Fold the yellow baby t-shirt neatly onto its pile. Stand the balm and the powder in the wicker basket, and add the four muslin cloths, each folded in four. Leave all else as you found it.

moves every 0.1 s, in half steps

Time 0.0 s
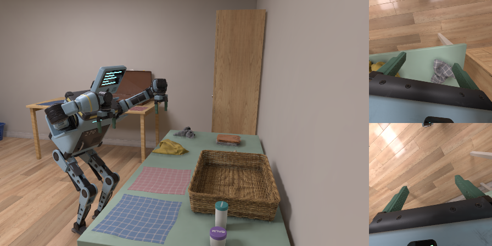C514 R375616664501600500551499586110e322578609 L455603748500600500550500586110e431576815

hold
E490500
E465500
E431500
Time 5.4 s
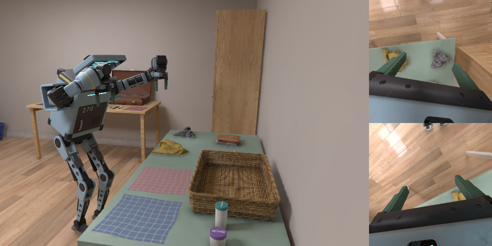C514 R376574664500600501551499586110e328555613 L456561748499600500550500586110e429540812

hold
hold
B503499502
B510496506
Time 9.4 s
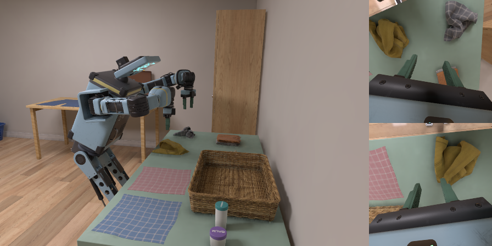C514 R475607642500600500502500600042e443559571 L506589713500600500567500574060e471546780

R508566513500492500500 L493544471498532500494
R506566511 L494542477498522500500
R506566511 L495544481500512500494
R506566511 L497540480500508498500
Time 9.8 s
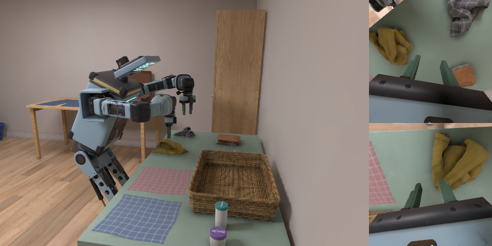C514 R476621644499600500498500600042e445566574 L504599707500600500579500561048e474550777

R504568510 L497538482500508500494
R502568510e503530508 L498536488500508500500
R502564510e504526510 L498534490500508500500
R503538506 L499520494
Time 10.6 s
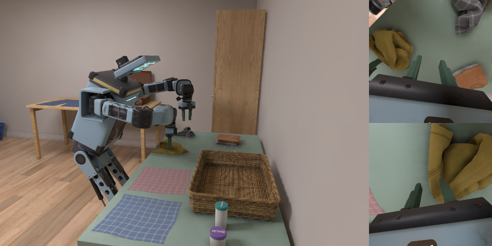C514 R477637647500600500498500600042e446574576 L504608704500600500583500556042e475554775

R500504500
R500508500
R500512500
R500512500
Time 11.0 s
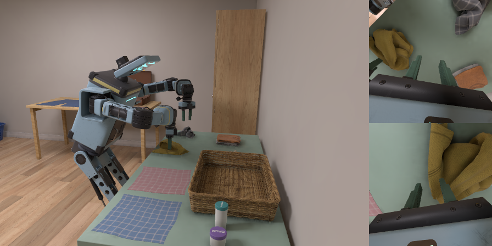C514 R477639647500600500498500600042e446575576 L504608704500600500583500556042e475554775

R500512498
R500510498
R500510500
R500510500
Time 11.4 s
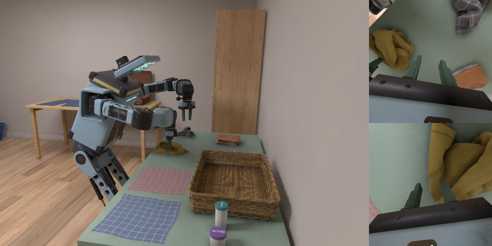C514 R477641646500600500498500600042e446576576 L504608704500600500583500556042e475554775

R500512500
R500512500
R500510500
R500510500
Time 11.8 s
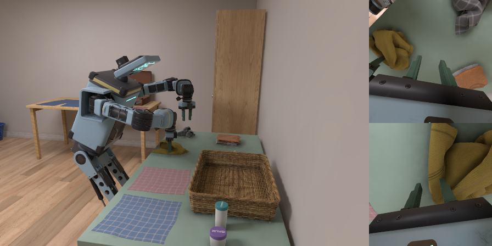C514 R477644646500600500498500600042e446577576 L504608704500600500583500556042e475554775

R500512500
R500512500
R500510500
R500510500
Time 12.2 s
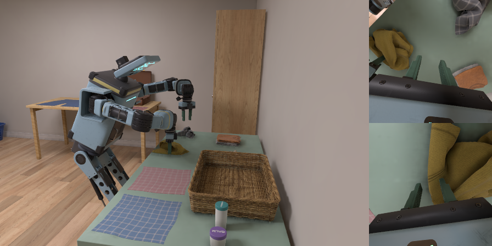C514 R477646646500600500498500600042e446579577 L504608704500600500583500556042e475554775

R500512500
R500512500
R500510500
R500510500
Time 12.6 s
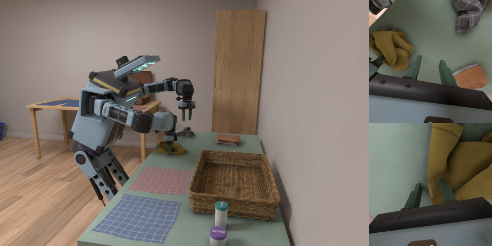C514 R477648646500600500498500600042e445580577 L504608704500600500583500556042e475554775

R500512500
R500512500
R500500500
hold
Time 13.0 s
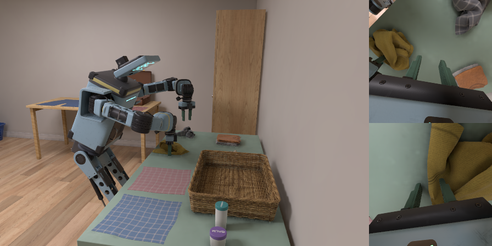C514 R477649646500600500498500600042e445580577 L504608704500600500583500556042e475554775

hold
hold
hold
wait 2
R500502498
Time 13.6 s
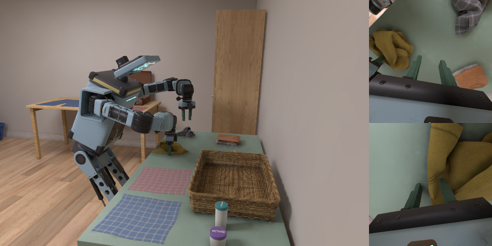C514 R477649646500600500498500600042e445580577 L504608704500600500583500556042e475554775

R500504498500498500493
hold
hold
R500504498
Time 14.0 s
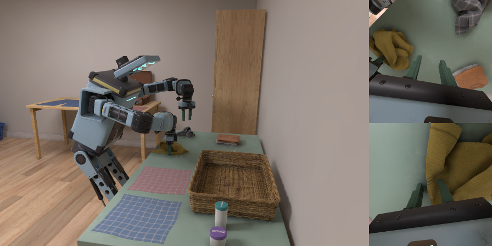C514 R477649647500600501497499600035e445580577 L504608704500600500583500556042e475554775

R500504498500500500493
hold
hold
hold
R500506498498502500493
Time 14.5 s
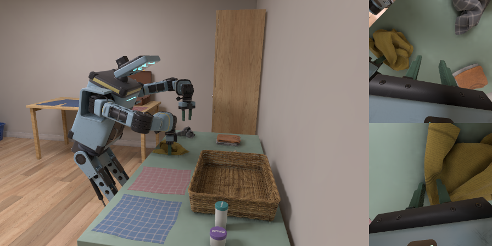C514 R477649647500600501497499600029e445580576 L504608704500600500583500556042e475554775

hold
R499504496498500500497
R499506496
hold
hold
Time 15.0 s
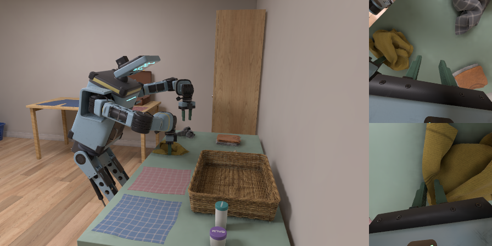C514 R477649647500600501498499600019e445580577 L504608704500600500583500556042e475554775

R500506498498500500493
hold
hold
R499504496
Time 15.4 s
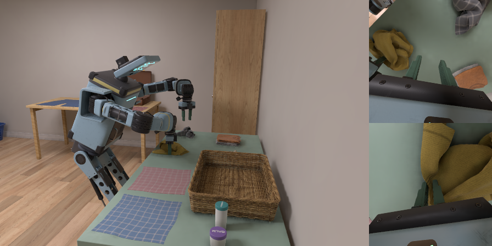C514 R477649647500600501498499600013e445580577 L504608704500600500583500556042e475554775

R499506496498500500495
hold
hold
hold
hold
R500504498
hold
hold
R500506498
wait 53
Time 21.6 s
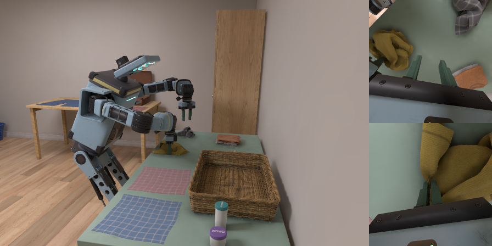C514 R477649647500600500497500600006e445580577 L504608704500600500583500556042e475554775

R502490487504488499500
R502478477510476498500
R505472473511470496495
R506476475511470496500
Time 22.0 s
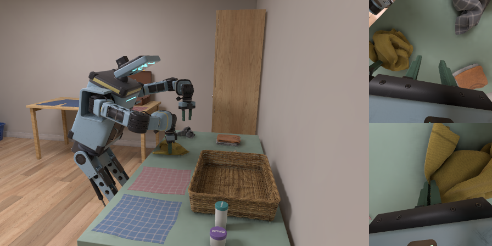C514 R478645642502600507480494598004e442579571 L504608704500600500583500556042e475554775

R508480474510470496500 L499502494
R509486472507470495500 L498506488500498500500
R515490467507470495500 L496510478500496500500
R518492464509470492500 L495512470500496500500
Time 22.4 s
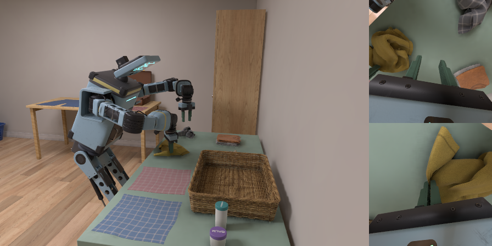C514 R481642636503599513459489591004e437577565 L503609701500600500582500558042e476554773

R518492464509470492500 L494516463
R517492467509470492500 L491520457500498500500
R517494471509470494500 L490524455500496500500
R514496475507470495500 L492526453
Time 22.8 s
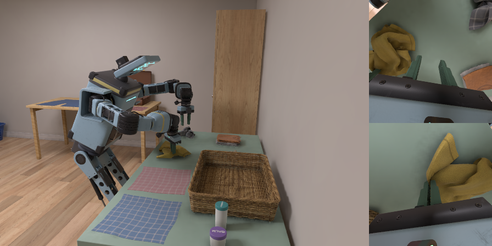C514 R484640629505598521439486578004e431577560 L502613691500600500580500559042e478556765

R511498482507472493500e488490488 L492528453498498500500
R504498489503484495500 L491526459500498500500e506508466
R501498496 L494516475500498498500e504498475
R500500500500498500500 Le501496492
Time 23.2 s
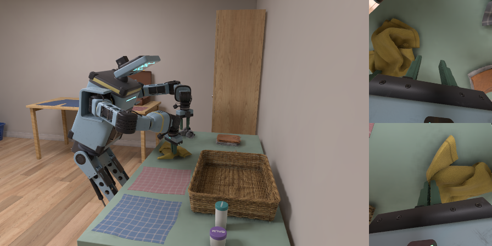C514 R485640627505597523431487572004e430575558 L500618684500600500580499561042e480558758

hold
hold
hold
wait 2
L500510467
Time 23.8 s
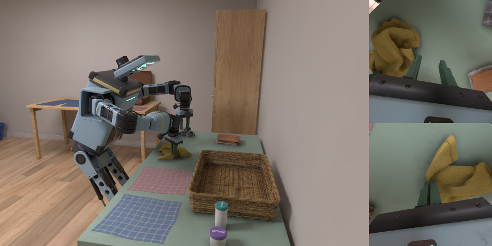C514 R485640627505597523431487571004e430575558 L500618684501600500580500560042e480558758

L501520435500502502500
L501528421500504502500
L502530429
L500532439500502498500
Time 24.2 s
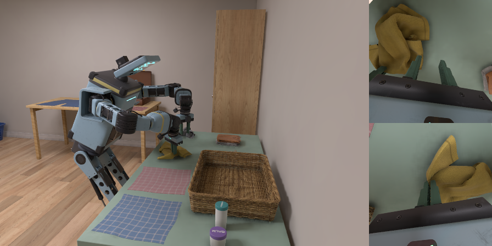C514 R485640627505597523431487571004e430575558 L501623670499600500581500559042e481562743

L499534449500504498500
L501536459e495516460
L501540467498502500500e496518466
L500544476498502500500
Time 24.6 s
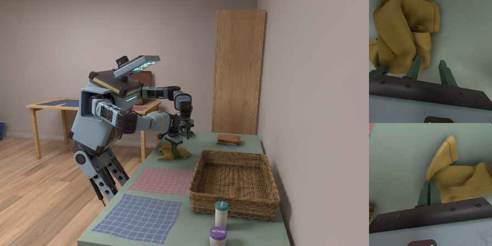C514 R485640627505597523431487571004e430575558 L501631660500600500582500557042e480566733

L499546482
L500550486
L501550492
L499534496
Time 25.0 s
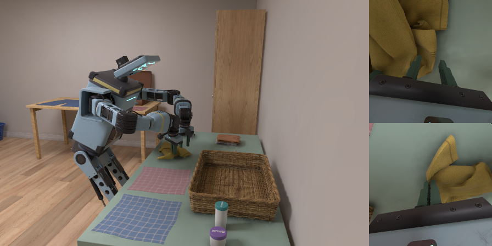C514 R485640627505597523431487571004e430575558 L501641657500600500582500557042e479573730

hold
hold
hold
L500502500
L500508500
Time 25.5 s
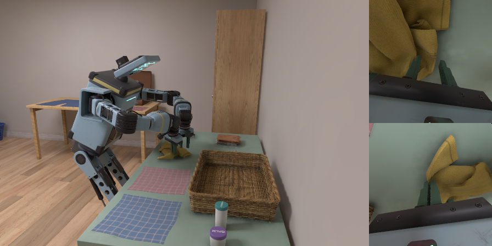C514 R485640627505597523431487571004e430575558 L501643657500600500582500557042e479573729

L500512500
L500512500
L500510500
L500512500
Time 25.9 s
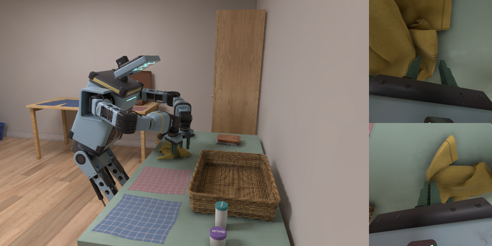C514 R485640627505597523431487571004e430575558 L501645657500600500582500557042e479575729

L500512500
L500512500
L500510500
L500512500
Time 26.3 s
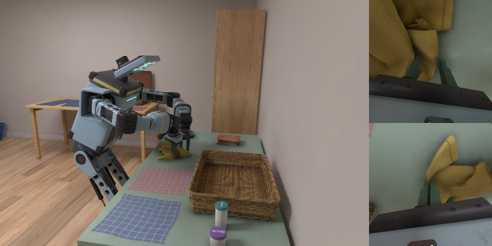C514 R485640627505597523431487571004e430575558 L501648657500600500582500557042e479576729

L500512500
L500512500
L500510500e499498496
L500500500
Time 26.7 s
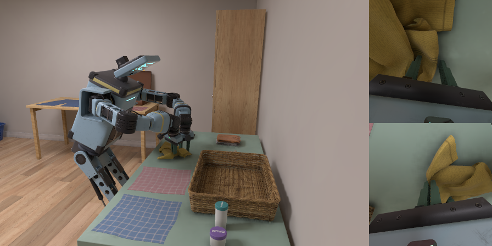C514 R485640627505597523431487571004e430575558 L501649657500600500582501557042e478577728

hold
hold
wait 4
L500502500
L500504500500500500490
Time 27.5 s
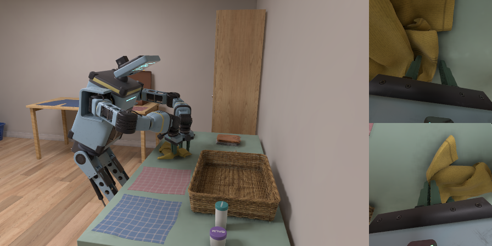C514 R485640627505597523431487571004e430575558 L501649657500600500582500557042e478576728

hold
L500504500
L500504500500500500497
L500506500
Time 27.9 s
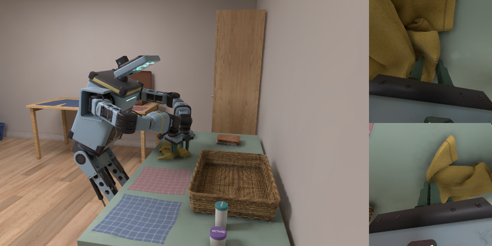C514 R485640627505597523431487571004e430575558 L501649657499600499582501557029e478577728

hold
L502506502502500500490
L502506502502500500490
L502506502502500498490
